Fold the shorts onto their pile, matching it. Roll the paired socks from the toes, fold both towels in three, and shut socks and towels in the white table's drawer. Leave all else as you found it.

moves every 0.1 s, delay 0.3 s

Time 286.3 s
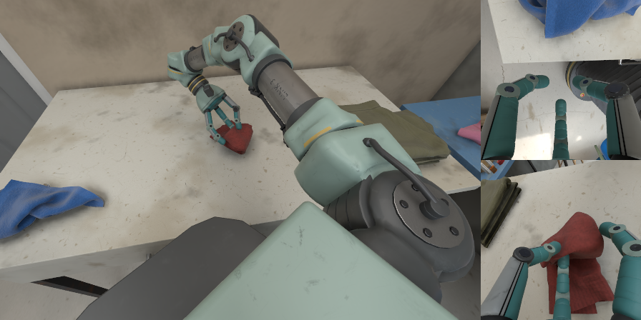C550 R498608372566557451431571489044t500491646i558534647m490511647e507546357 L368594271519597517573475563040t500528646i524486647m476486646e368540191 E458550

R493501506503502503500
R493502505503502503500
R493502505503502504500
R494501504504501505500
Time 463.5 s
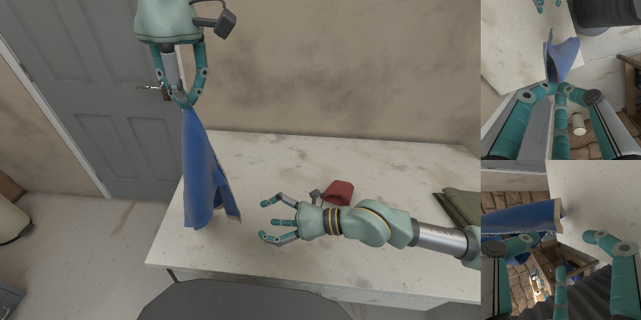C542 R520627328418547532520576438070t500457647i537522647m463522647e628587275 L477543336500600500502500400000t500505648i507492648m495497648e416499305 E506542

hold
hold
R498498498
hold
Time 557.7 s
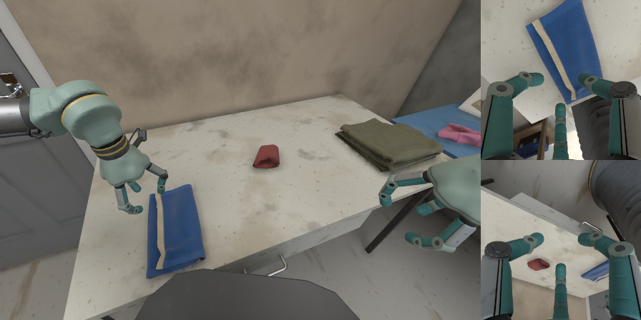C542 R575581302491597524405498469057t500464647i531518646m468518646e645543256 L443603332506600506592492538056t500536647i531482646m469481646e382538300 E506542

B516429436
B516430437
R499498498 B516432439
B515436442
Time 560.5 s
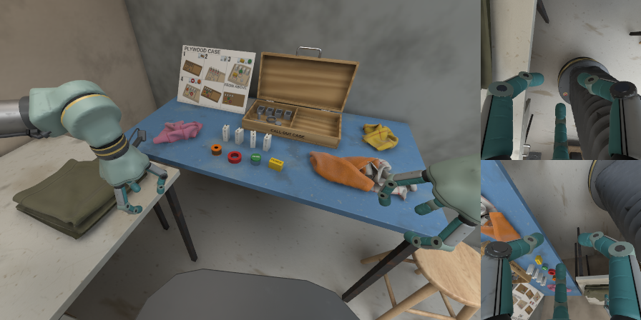C542 R574581302490597523405498469057t500464647i531518646m468518646e643543258 L443604331506600505592492538056t500536647i531482646m469481646e380538301 E506542

B548474456
B543477461
B538481466
B531484473
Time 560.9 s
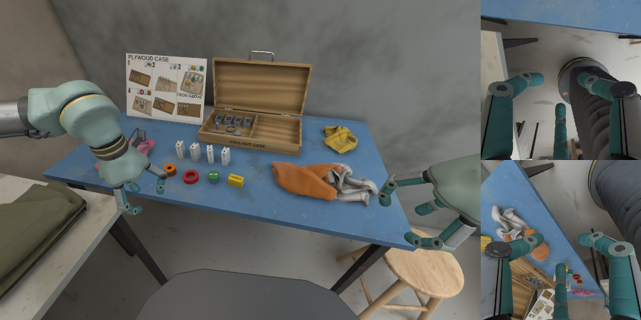C542 R574581302490597523405498469057t500464647i531518646m468518646e642543258 L442603331506600505592492538056t500536647i531482646m469481646e379538300 E506542

B524488479
B517492485
B510496491
hold
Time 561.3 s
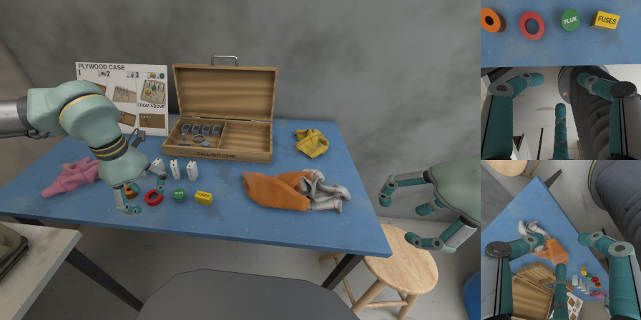C542 R574581302490597523405498469057t500464647i531518646m468518646e641543257 L442603331506600505592492538056t500536647i531482646m469481646e377538297 E506542

hold
hold
hold
hold
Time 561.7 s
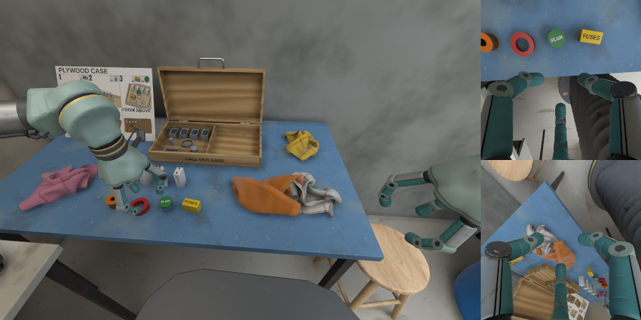C542 R574581302490597524405498469057t500464647i531518646m468518646e640543258 L442603331506600505592492538056t500536647i531482646m469481646e376538295 E506542

hold
hold
hold
hold
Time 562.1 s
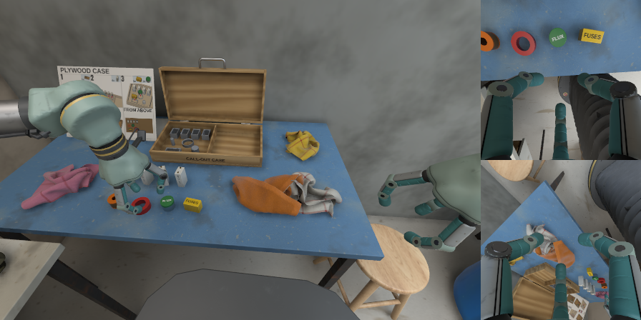C542 R574581302490597523405498469057t500464647i531518646m468518646e641543259 L442603332506600506592492538056t500536647i531482646m469481646e376538296 E506542

hold
hold
R494501500500501499500t500496500i504502500m497502500
R487504502501503499500t500492500i507504500m494504500
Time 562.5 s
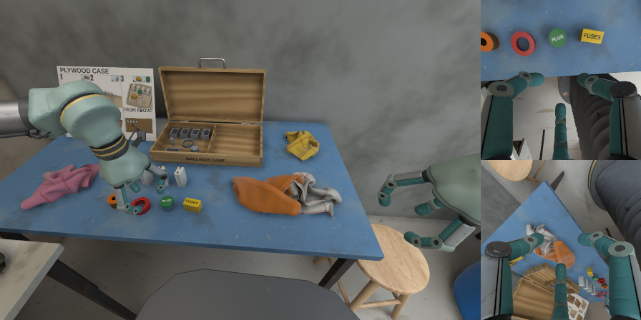C542 R574581302490597524405498469057t500464647i531518646m468518646e641543259 L442603332506600506592492538056t500536647i531482646m469481646e376538296 E506542

R478508504501505498500
R472510506502506497500
R468513508502507496500
R465514510502508496500
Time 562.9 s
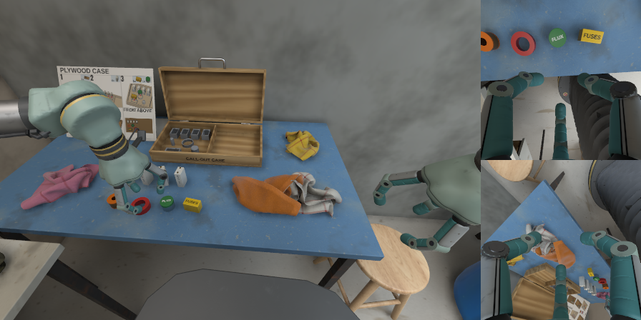C542 R572582303492597524404499471068t500457647i536521646m464521646e639543263 L442603332506600506592492538056t500536647i531482646m469481646e376538296 E506542

R463516512502509496500
R463516513502509496500
R464518512503509496500
R466519511503509496500
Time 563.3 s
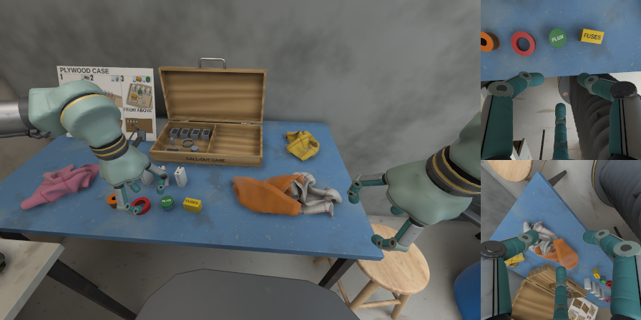C542 R562586306498596526402504479071t500456647i538522646m463522646e631541278 L442603332506600506592492538056t500536647i531482646m469481646e376538296 E506542

R469519511503509496500
R474519512503508496500
R478518514502507497500
R482518516502507497500
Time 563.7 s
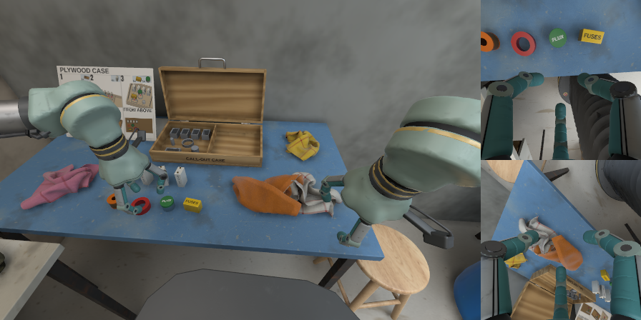C542 R552592310504596528401508488071t500456647i538522646m463522646e621540290 L443603332506600506592492538056t500536647i531482646m469481646e377538296 E506542

R485519519501506497500
R487521522501506496500
R488522525501506496500
R489523527501507496500
